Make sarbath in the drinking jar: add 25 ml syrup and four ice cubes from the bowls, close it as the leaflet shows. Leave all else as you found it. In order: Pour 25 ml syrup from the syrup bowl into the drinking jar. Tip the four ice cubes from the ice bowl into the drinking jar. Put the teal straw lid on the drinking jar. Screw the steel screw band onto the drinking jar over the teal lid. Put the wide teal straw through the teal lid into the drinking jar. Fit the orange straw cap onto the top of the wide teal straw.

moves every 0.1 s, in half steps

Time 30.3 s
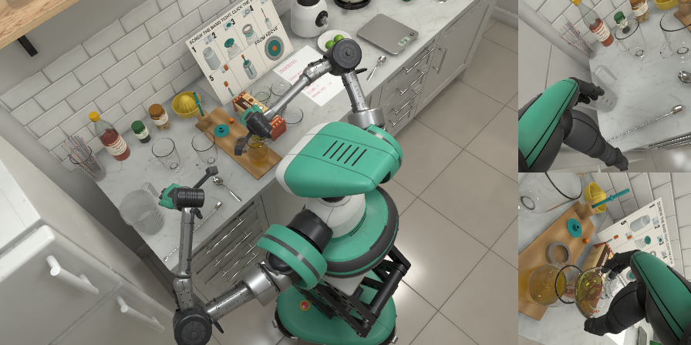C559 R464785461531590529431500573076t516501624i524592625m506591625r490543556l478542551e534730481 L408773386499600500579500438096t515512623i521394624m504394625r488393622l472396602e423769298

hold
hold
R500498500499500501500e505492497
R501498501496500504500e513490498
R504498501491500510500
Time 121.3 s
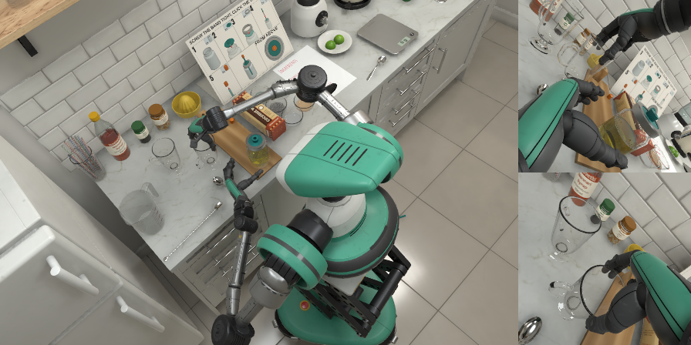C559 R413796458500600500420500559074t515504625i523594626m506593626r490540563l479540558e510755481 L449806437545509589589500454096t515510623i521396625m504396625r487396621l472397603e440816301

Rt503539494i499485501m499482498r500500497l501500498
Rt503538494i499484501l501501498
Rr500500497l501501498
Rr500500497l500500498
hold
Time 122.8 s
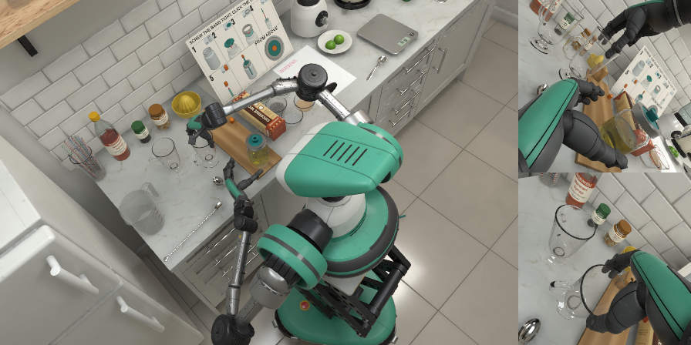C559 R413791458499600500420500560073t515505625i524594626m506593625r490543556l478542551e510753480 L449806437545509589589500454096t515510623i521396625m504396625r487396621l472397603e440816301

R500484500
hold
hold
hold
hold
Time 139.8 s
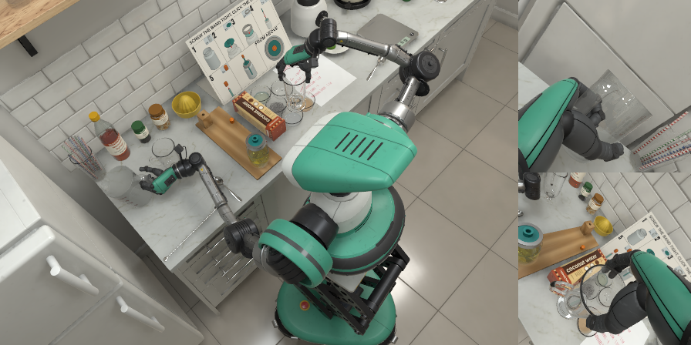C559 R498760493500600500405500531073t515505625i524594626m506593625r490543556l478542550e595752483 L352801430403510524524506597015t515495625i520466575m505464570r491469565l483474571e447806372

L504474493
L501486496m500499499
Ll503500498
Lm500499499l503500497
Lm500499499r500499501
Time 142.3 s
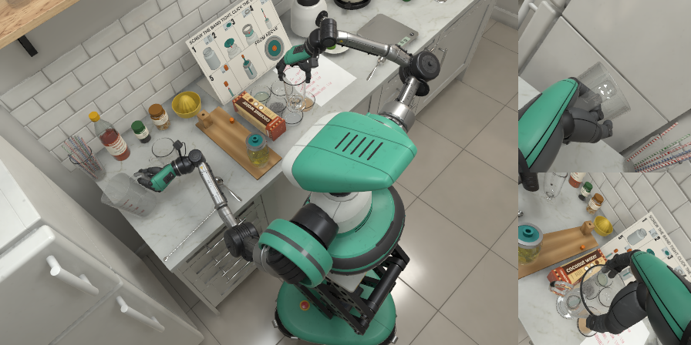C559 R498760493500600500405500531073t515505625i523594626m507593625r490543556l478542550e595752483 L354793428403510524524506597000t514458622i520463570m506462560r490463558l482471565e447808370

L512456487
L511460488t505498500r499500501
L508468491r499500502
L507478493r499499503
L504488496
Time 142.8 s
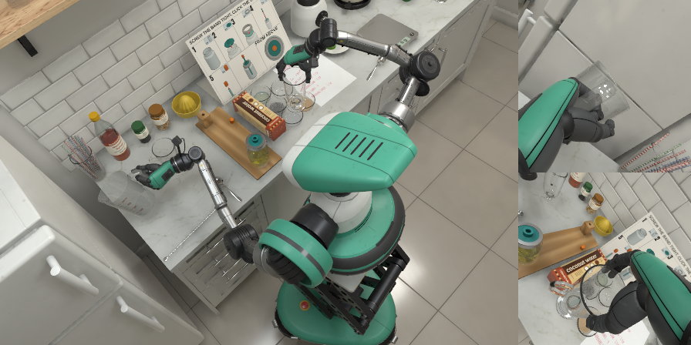C559 R498760493500600500405500531073t515505625i523594626m507593625r490543556l478542550e595752483 L357783425403510524524506597000t517459623i520463570m506462560r490463560l481471566e447808368

Lr500497500
Lr501497498
hold
hold
L504496498499502501500
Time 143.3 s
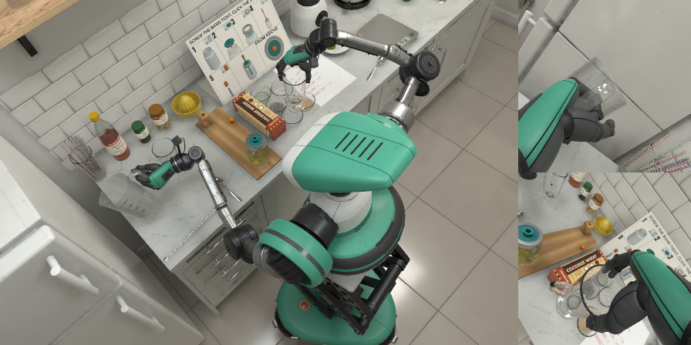C559 R498760493500600500405500531073t515505625i523594626m507593625r490543556l478542550e595752483 L357783425403510523524506597000t517459623i520463570m506462560r491462560l482471566e447808368

L508492499499506501500
L518490500500512500500
L528484501500520500500e501520466
L537480501500526500500e499524453
L544476502500532500500e503526449
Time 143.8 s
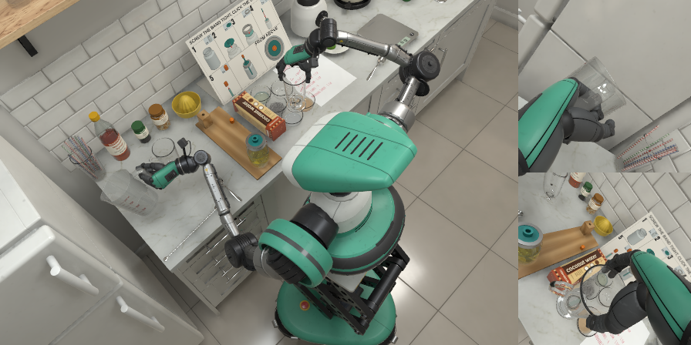C559 R498760493500600500405500531073t515505625i523594626m507593625r490543556l478542550e595752483 L363780426407510537537506593000t517459623i520462570m506462560r491462560l482471566e448813362

L547476504499536501500
L547474504499536501500
L548474503500536500500
L550474504500536500500
L549474506500536503500
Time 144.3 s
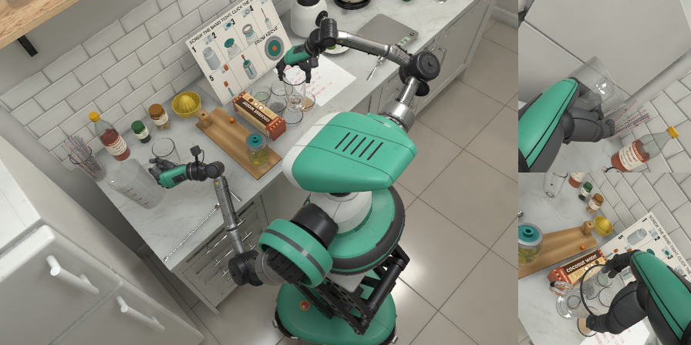C559 R498760493500600500405500531073t515505625i523594626m507593625r490543556l478542550e595752483 L377774428424511565565506575000t517459623i520462570m506462560r491461560l482471566e450819349

L547474504500536503500
L547474504500536500500e494504455
L547474507500536500500e490500457
L547474507500536500500e490498459
L547474507501538501500e490496459
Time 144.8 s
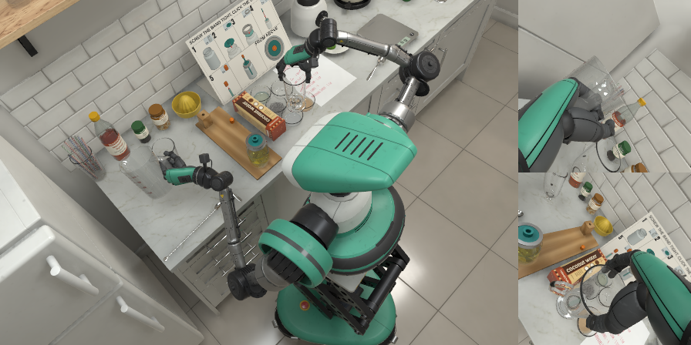C559 R498760493500600500405500531073t515505625i523594626m507593625r490543556l478542550e595752483 L391768431449511586586506550000t517459623i520462570m506462560r491461560l482471566e449820339

L547474507500538503500
L546474506499536501500
L547474507500536500500
L546474509500536500500
L546474509500538503500e477478463
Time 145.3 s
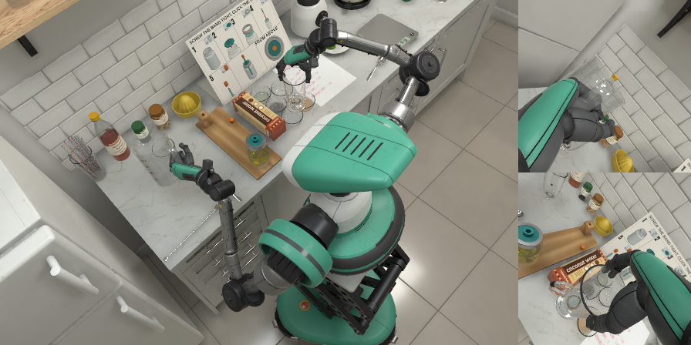C559 R498760493500600500405500531073t515505625i523594626m507593625r490543556l478542550e595752483 L404762434480511597598506519000t517459623i520462570m506462560r491461560l482471565e446817330

L546474509500538503500e472474462
L547474507500538500500e473474468
L546474509500536500500e473474473
L547474510501536501500e472470475
L546474511501538501500
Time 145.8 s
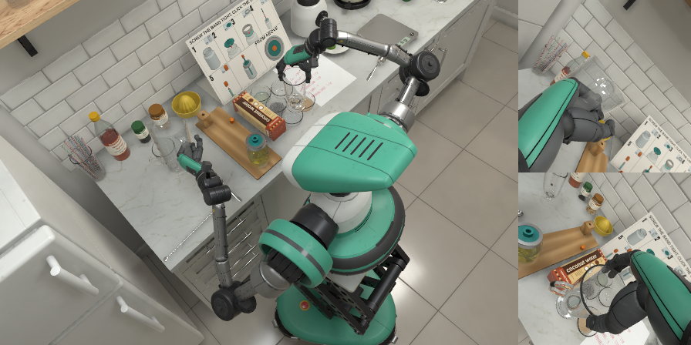C559 R498760493500600500405500531073t515505625i523594626m507593625r490543556l478542550e595752483 L418755436513510599599506486000t517459623i520462570m506462560r491461560l482471565e439811323

L546474511500538500500
L546474511499536501500
L543476509500534503500
L536480508501530501500
L527484505500522500500
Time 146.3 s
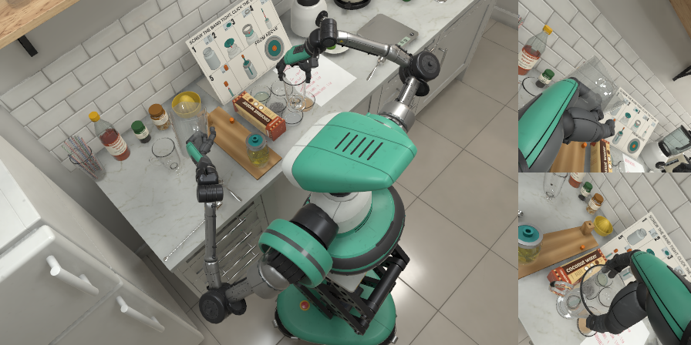C559 R498760493500600500405500531073t515505625i523594626m507593625r490543556l478542550e595752483 L431750439543511590590506456000t517459623i520462570m506462560r491461560l482471565e432803320

L519488506500516500500
L510492504
hold
hold
L501500499501502501500
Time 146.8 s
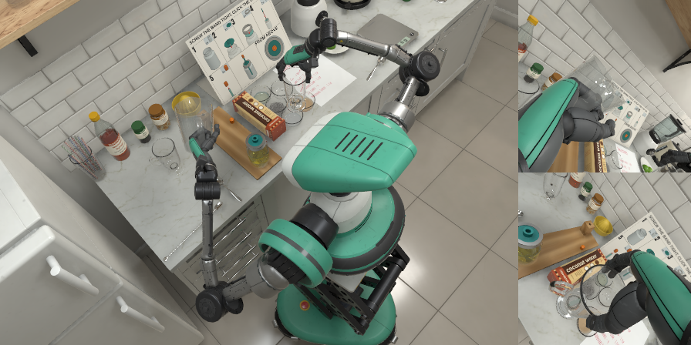C559 R498760493500600500405500531073t515505625i523594626m507593625r490543556l478542550e595752483 L434748440549511586586506450000t517459623i520462570m506462560r491461560l482471565e431801321

B498498498
B494494494
Rt503536494m499482498 B488488488
B482483482
L511494499 B476477476
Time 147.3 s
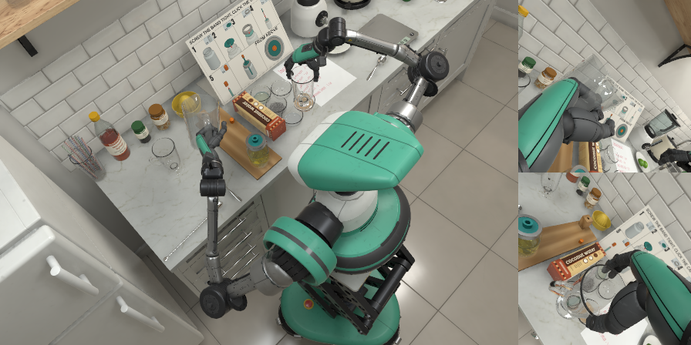C559 R507760495500600500406500534073t515505624i523594626m506592625r490543556l478542550e605752482 L442749443553510584584506446000t517459623i520462570m506462560r491461559l482471565e435801324

B472473471
B468470468
B466468465
B464467464
B464467464
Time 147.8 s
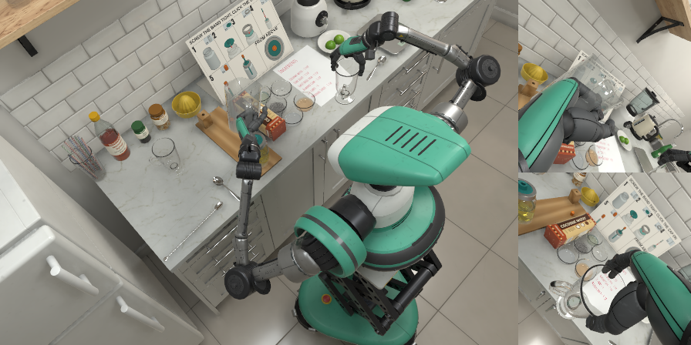C559 R546760498500600500411500545073t515505624i523594626m506592625r490543556l478542550e641752473 L475748454563510577577506437000t517459623i520462570m506462560r491461559l482471565e453801337

B465467465
B468469467
B471473471
B475477476
B481482481
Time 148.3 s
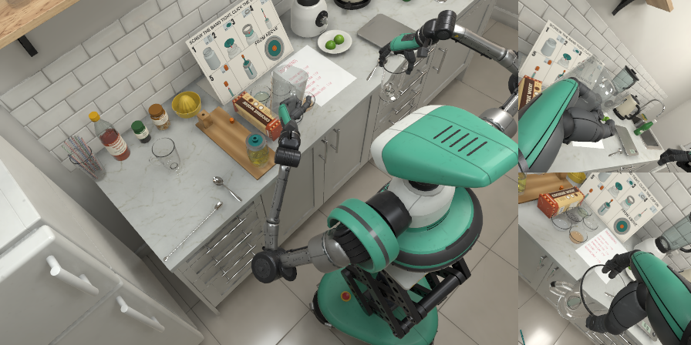C559 R583760496500600500417500555073t515505624i523594626m506592625r490543556l478542550e674752461 L507748461571510570570506428000t517459623i520462570m506462560r491461559l482471565e472801347

B487487486
B493493492
B498495496
B499491493
B498482486
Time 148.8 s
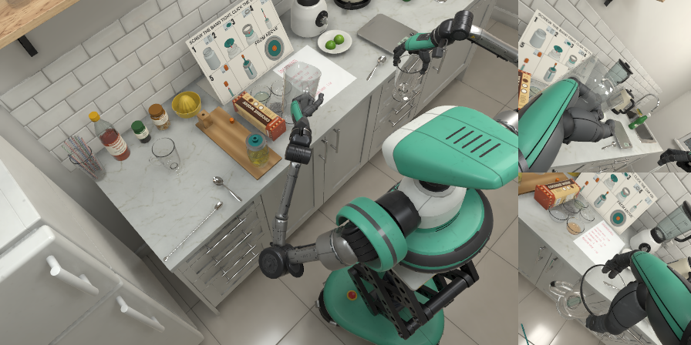C559 R592760495500600500419500558073t515505624i523594626m506592625r490543556l478542550e684752457 L515749463573510567567506426000t517459623i520462570m506462560r491461559l482471565e478801350

B496473479
Lt505498500r499502499l501500499 B495465473
Lr498504499 B494459468
Lr498505498 B493455464
Rt501536494i499482501 Lt502498499l500500499 B492452462
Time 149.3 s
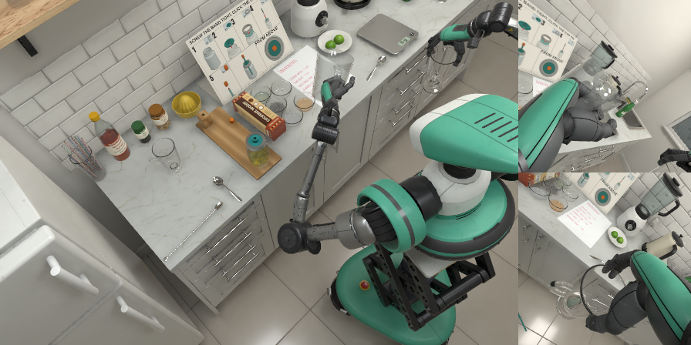C559 R624760503500600500425500566073t515505624i523594626m506592625r490543556l478542550e709752455 L544748478580510559559506419000t521460624i520462570m506462560r489465558l482471565e494801370

Lr500500499 B492450461
Lr501497500 B493451462
B493454464
Lt504498499r501495502 B493459467
Lr501494502 B494465472
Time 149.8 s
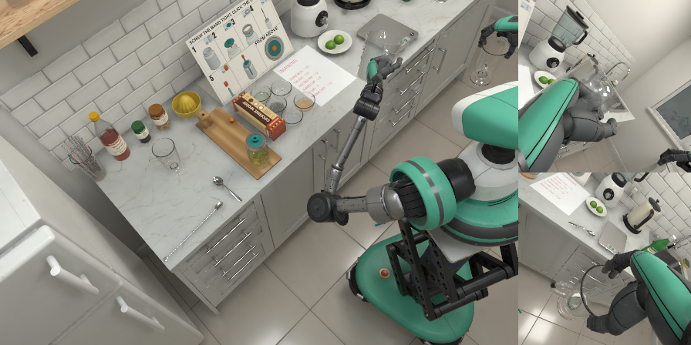C559 R665761507500600500435500576073t514505624i523594626m506592625r490543556l478542550e743752447 L582748493587511548547506412000t521459623i520463570m506462560r490463558l481471564e517801392

Lr500494502 B496472478
B498481485
Lr499498500 B499491493
Lr498501499
hold
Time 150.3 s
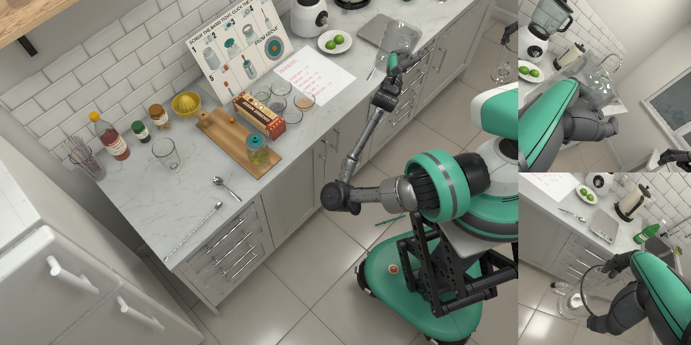C559 R679761506500600500438500579073t514505624i523594626m506592625r490543556l478542550e754752444 L596748497589510544543506410000t524459622i520463570m506462560r490460560l481471564e526801399

hold
hold
hold
Lt503498499r502502499
Lr503503498
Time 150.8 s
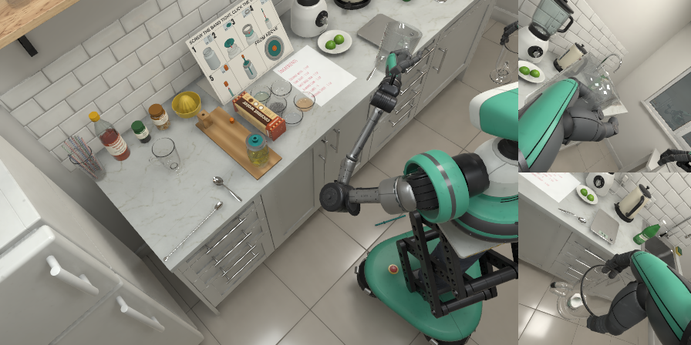C559 R678760506500600500438500579073t514505624i523594626m506592625r490543556l478542550e754752444 L595748497589510544543506410000t524459622i520463570m506462560r489462559l481471564e526801399

Lr504503497
Lr503501498
Lr500498499
R501500499t504536495 L501500499r497496501
R500506500500506500500 L500506497
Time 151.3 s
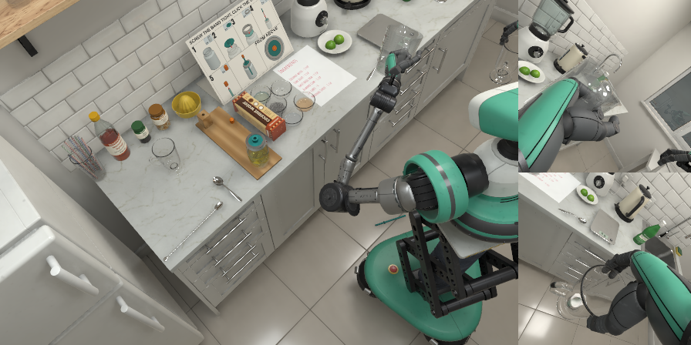C559 R678760506500600500438500579073t514505624i523594626m506592625r490543556l478542550e754752444 L595748497589510544543506410000t526458622i520463570m506462560r492463557l482471564e526801399

R499516501500512500500 L497516497499502501500t503498499r497498502
R500530503500518500500 L494528495497502503500r498498503
R500546503500526500500 L494540492496502504500r498498503
R500562506500536500500 L494552489495504506500
R499572507500542500500 L491562489493504507500r500499501
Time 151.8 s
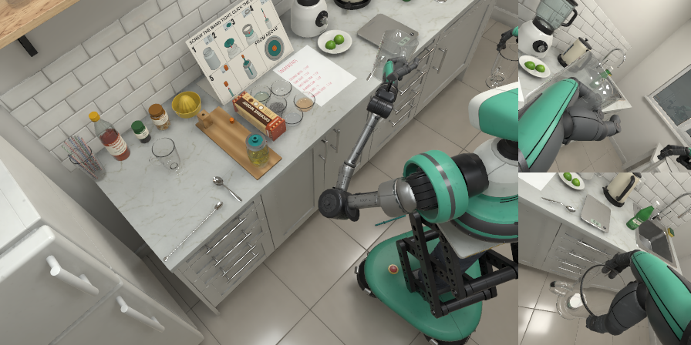C559 R678771507500600500456500590073t515505624i523594626m506592625r490543556l478542550e755754441 L594758495590514542541505409000t529458621i520463570m506462560r489461560l481471564e524802392

R499578510500546500500 L491568489493504507500r501501499
R499582510501548499500 L489570488493506507500
R499584510501548499500 L489572488493506507500
R498582509500548500500 L489572488493506507500e485482460
R499582507500548500500 L492572488493506507500e485480465
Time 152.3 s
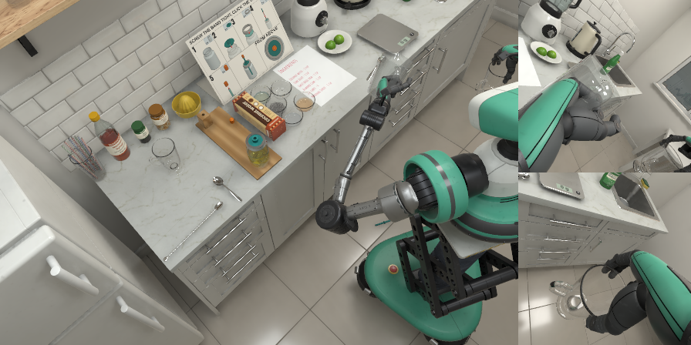C559 R678794510500600499498500600073t515505624i523594626m506592625r490543556l478542550e754756444 L591777492591522536537501407000t529458621i520463570m506462560r490463559l481471564e521799381

R501582508501548499500 L492572488493504507500t502498500r500499499e488480471
R499582510501548499500 L491572489492504509500r501499499e490482475
R499582510500548500500 L491570489492506509500
R499584510500548500500 L489568488492508509500r501499499
R499584507501548499500e462518552 L491566486491508510500t500499500r500499499
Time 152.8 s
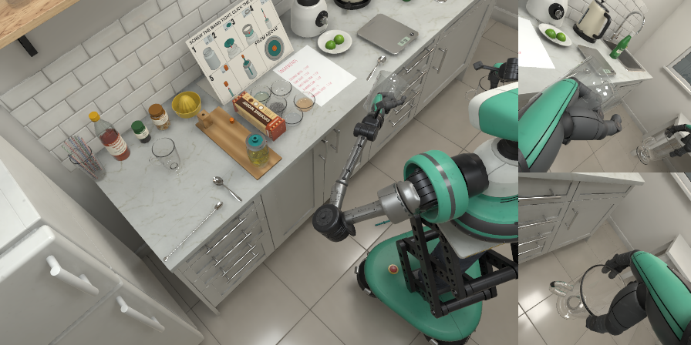C559 R678817512500600499541501591073t515505624i523594626m506592625r490543556l478542550e747760456 L588797489590531530532496405000t531458622i520463570m506462560r491462558l481471564e518794375

R500582506503550500500 L492560488488508513500r499499500
R500578506501554501500 L492558488487508515500
R500578500500558500500 L491554486485510516500
R501576496500562500500 L489554488485512516500
R502574491500568500500t502536494 L492552488484512515500
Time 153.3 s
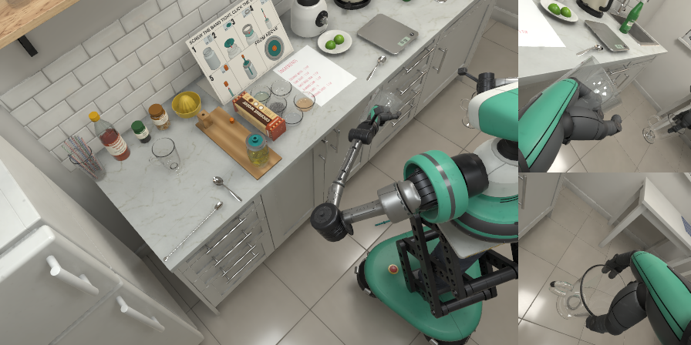C559 R678839513500600500580500559073t515505624i523594626m506592625r490543556l478542550e734768469 L586813485587546517525488404000t530458622i520463570m506462560r490462558l481471564e517792375

R504574490500572500500 L492552488483512517500
R504574490500572500500 L491552486484512518500
R504572490500572500500 L492552488485512516500
R503572487503572500500 L492552488485510516500
R503572487503572500500t501535495i499483501m500483498 L492552488484510518500
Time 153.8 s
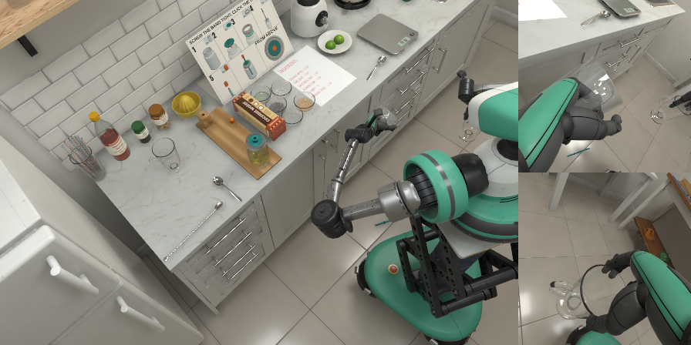C559 R679859510500600500600500497073t515505624i523594626m506592625r490543556l478542550e721780474 L583828482581559501518477404000t530458622i520463570m506462560r490462558l481471564e518794378

R505572488500574500500 L492552488484512518500
R504570490500574500500 L494552489485512516500
R502564489501572501500t502534495m500484498 L497556489483512517500
R501556490501572501500 L497558489483510517500
R501548493501572501500 L498560490485510516500
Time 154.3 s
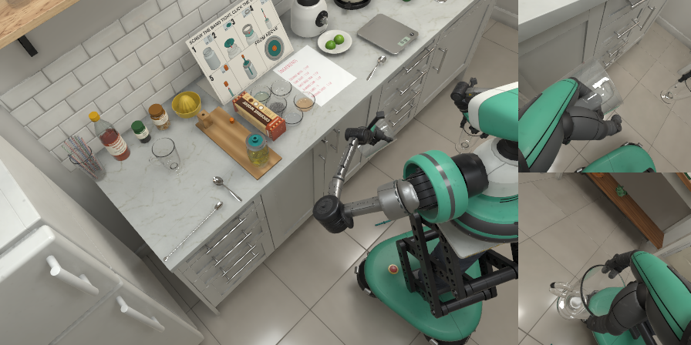C559 R679878507500600500575500434073t514505624i523594626m506592625r490543556l478542550e712791474 L581844478570569483512464408000t530458622i520463570m506462560r490462558l481471564e520797384

R498540493501572501500 L499564489485512516500
R497532495501572501500 L502566489484512518500
R496528496501572501500 L504564490484510518500t501499500r500500501
R497526497500572500500 L504564490484510518500
R496524496500572500500t503533496i498484501 L502564491485512516500r500501502
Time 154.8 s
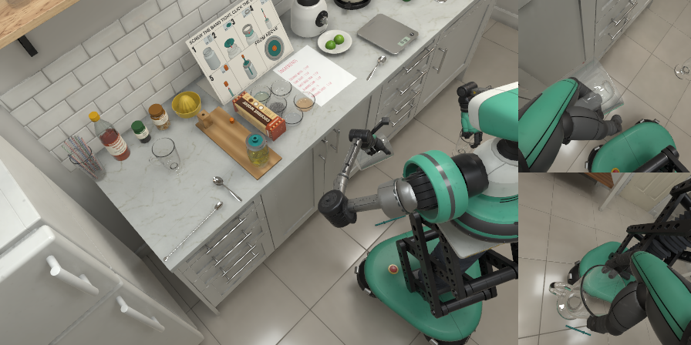C559 R679887506500600500524500403073t514505624i524594626m506592625r490543556l478542550e708797471 L581860475558574467510453412000t531459622i520463570m506462560r490462558l481471564e525803391

R496524496501572501500 L502564491485512516500
R497524497501572501500 L502558491487510515500r500500501
R498524496501572501500 L502548491489508512500r499498500
R497524495501572501500t503535495 L501538493491506510500i500501499r499497499
R497522495501564501500 L501524496i500500498r499497498
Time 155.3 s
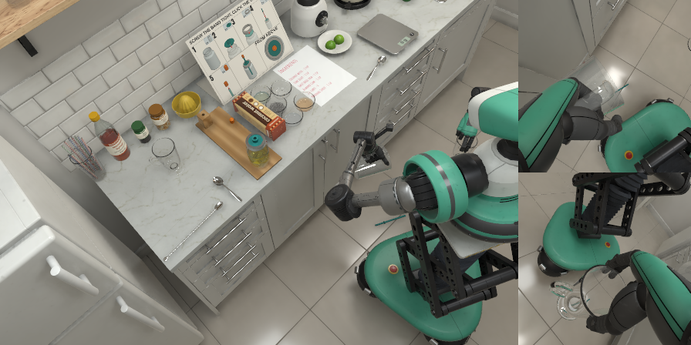C559 R677895505501600500458500409073t514504624i523594626m506592625r490543556l478542550e713801466 L580875472545575452508443418000t531459622i520463570m506462560r490463559l481471564e531807398

R499510499501536501500 L501508499499502504500
R500500500501512501500 L499500499r500499498
R500496500 Lr501500499l501500499
Lr501501500
Lr502502501
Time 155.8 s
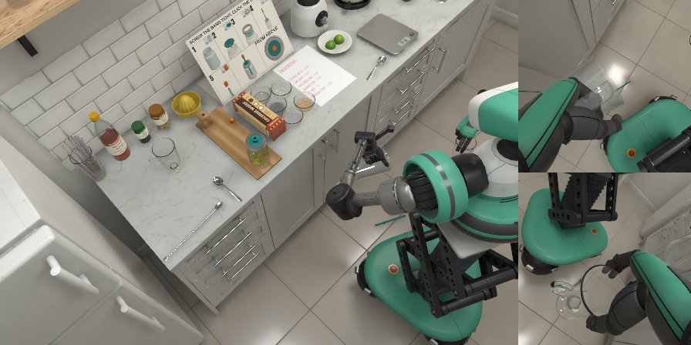C559 R677897505500600500438500422073t514505624i523594626m506592625r490543556l478542550e716802464 L580877472543576451509442419000t531458622i520462569m506462560r490462558l482471564e531807399

R500498500500500500500 Lr501502502
R499498499500504500500
R499498499500508500500 L500500500500500500500t501499499r498499500
R499500499500516500500 Lr497497500
R496498499500514500500 Lr496496500
